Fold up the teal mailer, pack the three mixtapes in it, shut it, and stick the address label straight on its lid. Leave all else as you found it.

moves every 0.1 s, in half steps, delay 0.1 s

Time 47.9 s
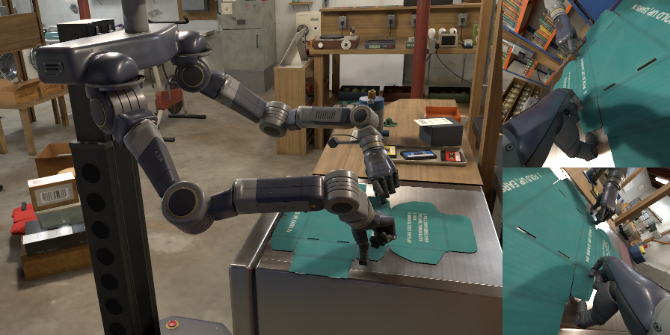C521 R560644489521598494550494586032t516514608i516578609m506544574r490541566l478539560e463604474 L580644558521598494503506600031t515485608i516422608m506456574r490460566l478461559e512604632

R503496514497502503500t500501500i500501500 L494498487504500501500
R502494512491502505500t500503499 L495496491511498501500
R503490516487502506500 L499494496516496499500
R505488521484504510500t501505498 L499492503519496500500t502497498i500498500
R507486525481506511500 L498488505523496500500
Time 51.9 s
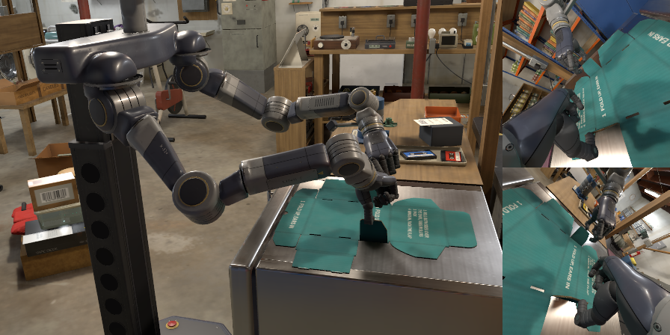C521 R565628506525597501548487587031t516516607i516579609m506544574r490541566l478539560e469600476 L579629553521597486504513599031t516485607i516421608m506456574r490460566l478461559e515600632

R500524506514496493500t501507500i500496500 L492522482485502501500t501492500i500504500
R501526510519496489500t501508499i501492498m500500498r500500498l501500499 L491526474479502501500t501492499i501508498m500500498r500500498l500500499
R503528516518496492500t501514496i502485494m500500497r500500497l501500497 L491530474480504503500t502483496i503516494m500500497r500500497l501500497
R506528517516496492500t502518493i504478488m500500497 L491532474482504502500t503480493i505523489m500500497
R505516521518496490500i503482491m500500497r500500497l501500497 L490510478480504498500i503517492m500500497r500500497l501499497
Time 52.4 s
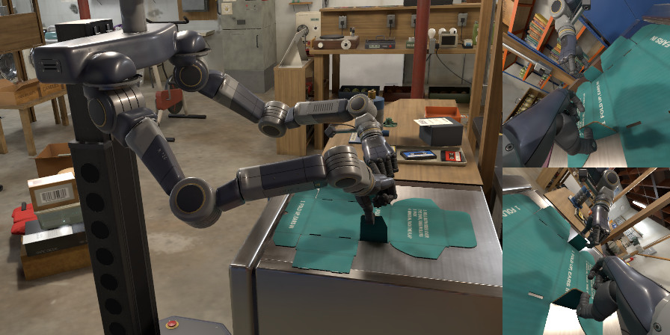C521 R566631509530595512545475586014t517528605i517570606m506544573r490541565l479539559e467604478 L577632548519595475506525597016t516475606i517431606m506456573r490460564l479461558e512605631

R496506525515496488500t502513496i502490497m500500497r500500497l501500497 L485506482480504498500t502486495i501511497m500500497r500500497l501499497
R496508525515496488500t500485505i498511507m500500502r500500502l500500502 L486508484481504500500t500512504i497489507m500500503r500500502l500500503
R501514521512498492500t499484506m500500502r500500502 L490516482485502501500t501517506i497487506m500501504r500501503l500500503
R504520518t499484506i497512507m500501503 L493520481t501521507i497485505m500501503
R504522518502500499500t499491503m500500502r500500502l500500502 L494520483497500499500t501514505i499496501m500500502r500500502l500500502
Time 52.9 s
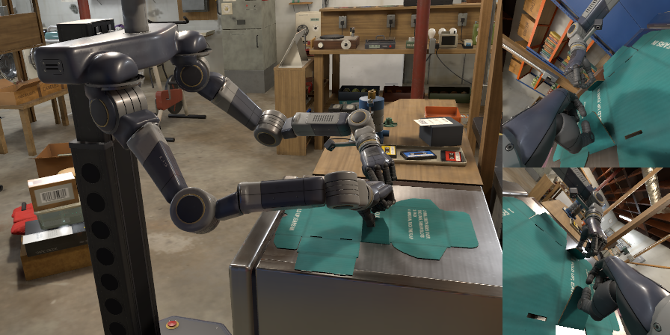C521 R567635515537589526539460583006t518532604i519562604m506544571r491540564l479539558e465610483 L575635542518589459509540591008t517469604i518435607m506457573r491460564l479461558e508611628

R503520514t500494502i499502502m500500502 L494520487i500502499
R499516511 L495518491t500503502m500499501
R498512507t500498501m500500501 L496514493t500500501
R498510505t500500501 L497510497t500498499
R499506503 L497510497t500496499i500501500
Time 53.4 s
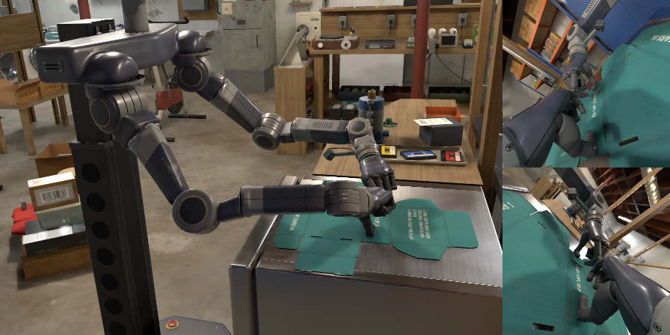C521 R568640518538589526539459582018t517522607i517567608m506544574r491540566l479539560e466611485 L574640539519589458510541591023t517482608i517432608m506456575r491460566l479461560e507612626

Rt501502500 Lt500495499
Rt501502500 Lt501496499
Rt501502500
R499494498498500501500t501494501i499508499 L499494504503500501500t500506500i499491499
R495464485493502504500t499489502i499511500 L504466518509498501500t498511502i498489500
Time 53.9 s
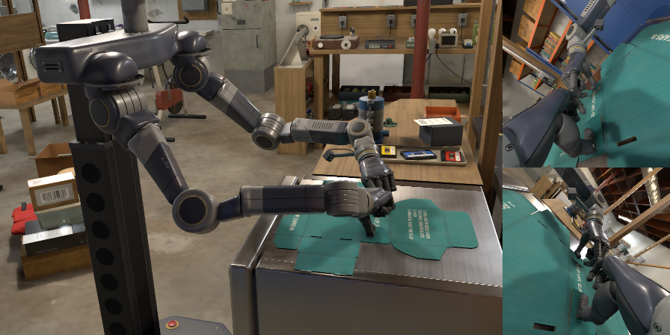C521 R568640518538589526539459582017t516524607i517567608m506544574r491540566l479539560e466611485 L574640539519589458510541591018t516477606i517432608m506456574r491460566l479461560e507612626

R489442468488504508500t499487502 L507444533515496499500t498513502i499490500
R476448455482504510500t499492500e499468460 L504446549521496499500t500506501e521468535
R465466448479504512500t500499499 L498464562523494500500t501499500
R456482447479506512500t500503499 L490482569525494500500
R446494453481506513500 L477494569523496500500
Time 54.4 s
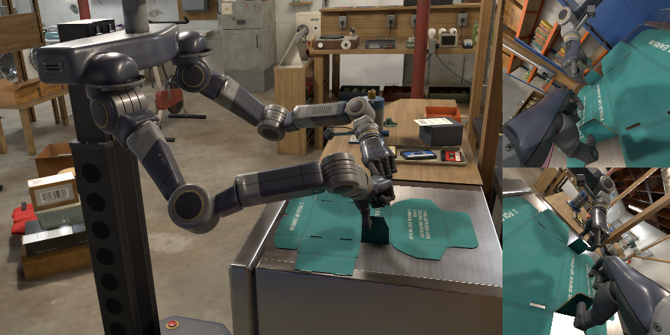C521 R564630508531594513544474586034t516512608i516578608m506544574r491540566l479539560e465606477 L576630549520594473506526596034t516488608i516421608m506456575r491460566l479461560e511606633

R431506467483504512500 L461504564519496500500
R423512478486502509500 L444512558515498499500
R415516491489502506500 L429516552513498500500e457528542
R410516503493500504500 L420518544509498501500e450532540
R408516515497500503500e432540505 L415516536
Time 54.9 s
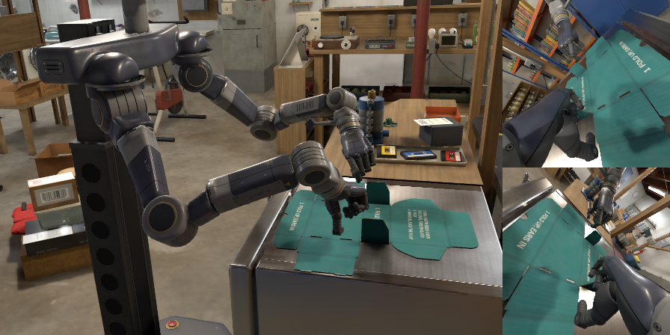C521 R545632499523597497550491586031t516515608i516578608m506544574r491540566l479539560e452611472 L564632567521597490503509600032t516485608i516421608m506456575r491460566l479461560e503611645

R410516521e431540513 L413516530503500501500
R414518521499500503500 L416518527
R424524518 L426524524503500501500
R439530515498500501500 L441532518
R460530512 L460530514503500501500
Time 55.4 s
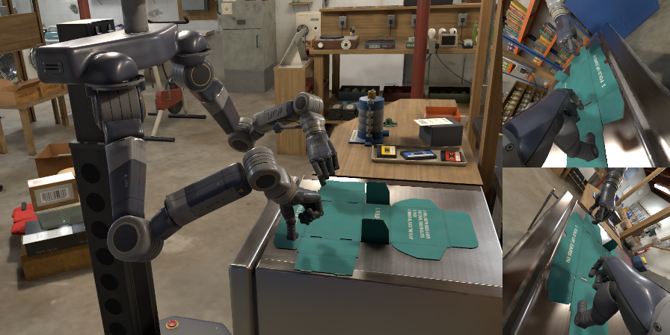C521 R521637504521598495550493586031t516515608i516578608m506544574r491540566l479539560e432623477 L541637575521597493502507600032t516485608i516421608m506456575r491460566l479461560e484623651

R481518507 L481518507
hold
L500500500
hold
hold
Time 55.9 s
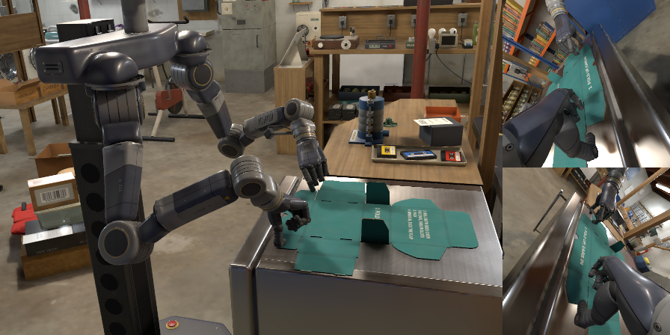C521 R516641505521598495550494586031t516515608i516578608m506544574r491540566l479539560e427627482 L536642577521598494502506600032t516485608i516421608m506456575r491460566l479461560e477626650

R498504494500498500500 L495504498
R499510490 L493510492500498500500
R500514487500498500500 L494514489
R501514489 L494512487500498500500
R502508499500498500500 L494506487
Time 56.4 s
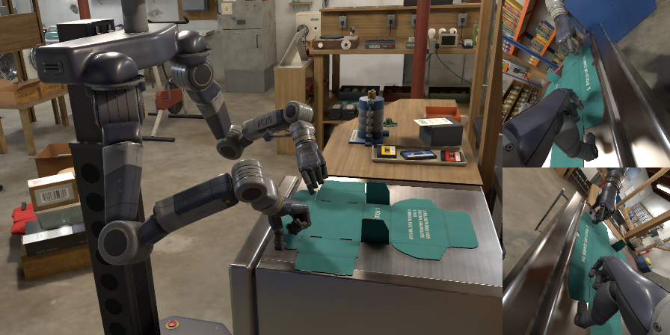C521 R516643503521598495549494587031t516515608i516578608m506544574r491540566l479539560e427627482 L535644576520598494501506600032t516485608i516421608m506456575r491460566l479461560e476627649

R502500512 L493500486
R502498518 L492500484
R502498518 L494500483
R503496514495502504500 L496498489504498501500
R502496512491502505500 L497496491511498501500t501497499
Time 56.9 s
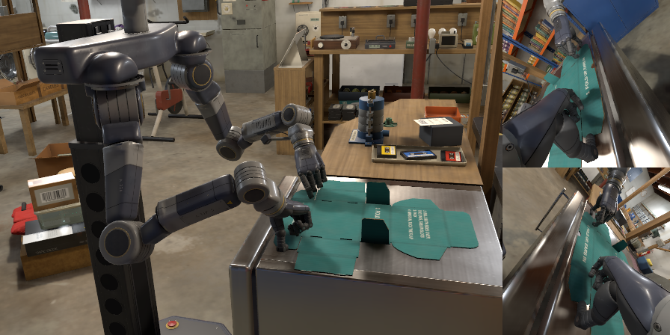C521 R517644505521598495548495588033t515513609i516578608m506544574r491540566l479539560e427627483 L534644572521598495500505600034t515487608i516421608m506456575r491460566l479461560e477628648

R501492510487502506500t501503498 L497494492515498499500t501496498
R501490508484504510500t501504497 L496490493517496500500t501495498
R499488511481506511500t501505497 L493488492522494501500t501494497
R500486513479506512500e541472471 L494486489525494500500
R501484515481504511500t502505497 L495482487523496498500
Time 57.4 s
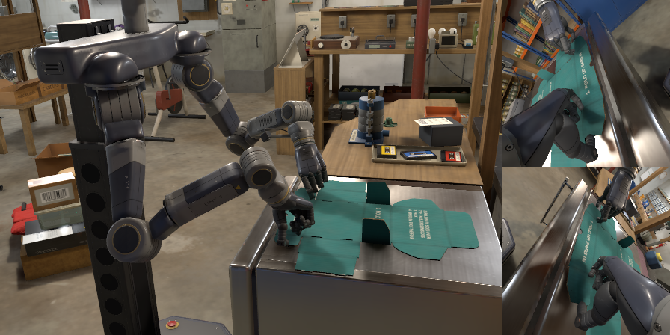C521 R517642505513597480551511585034t514513609i516578608m506544574r491540566l479539560e433623478 L534643572520597511497489599034t515487609i516421608m506456575r491460566l479461560e486623648

R501482516484504510500t502505497 L495480485517496500500t502494496
R503478520499500503500t503505496 L492476482500500500500
R502474525514496493500 L489474481483504500500
R500480525521496488500t503505496 L488480479477504501500t502494496
R500488523521496488500t503505497 L490488478477504501500e480510505
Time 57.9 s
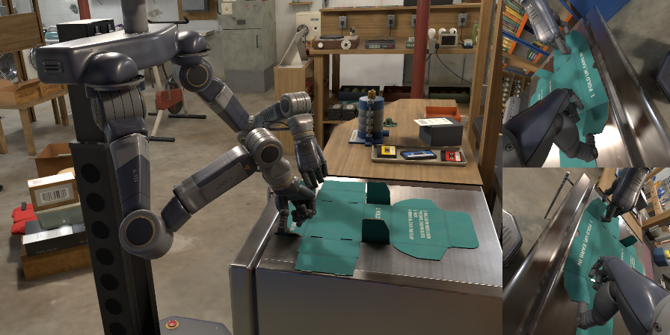C521 R518636507509596474552518584032t515515607i516578608m506544574r491540566l479539560e440618474 L534637570521596518495482598032t515485608i516421608m506456575r491460566l479461560e494619645

R501494523520494491500t503504498 L491494480477506501500
R501498523520494491500 L491498480477506501500t503496498
R503502522520496491500t504501499 L490500478479504501500
R503506522520496491500 L490504476479504501500t503498499
R503508522518496492500t505498500 L492506475479504501500t504500500
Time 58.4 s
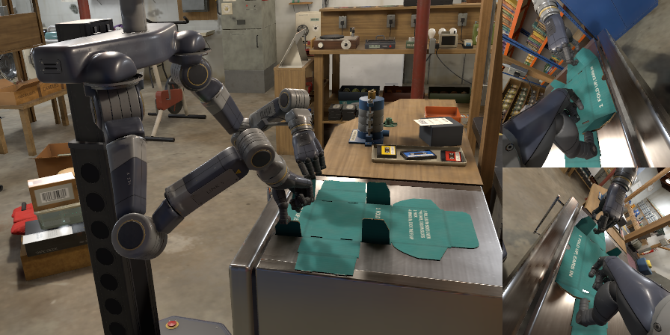C521 R518631512519598491549498587027t514519606i516578608m506544574r491540566l479539560e436621477 L533631566521598499499501600028t515481606i516421608m506456575r491460566l479461560e489622647

R503508520518496492500t505497501 L493508479481504500500t504502501
Rt505495502 L495512485485502501500t505504501
R500514506506500498500t505494502 Lt505506502
Rt505493502 Lt505507502
Rt506493502 Lt505508503
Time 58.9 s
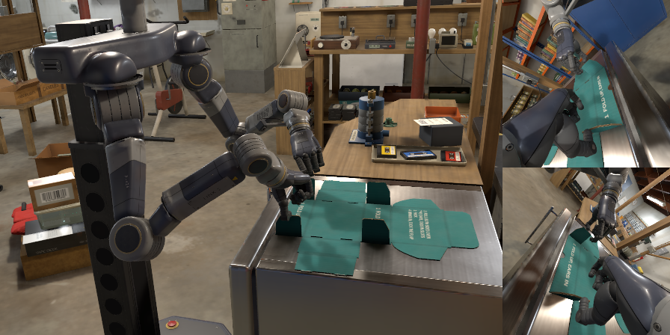C521 R519629515525597502546486588027t515519606i516578608m506544574r491540566l479539560e434624479 L531629562522597486502514599026t515479605i516421608m506456575r491460566l479461560e485625646

Rt506493502 Lt506508503
Rt506494502 Lt506508503
L498522494499502503500
Rt507497501 L498522494
Rt508498501 Lt508502501
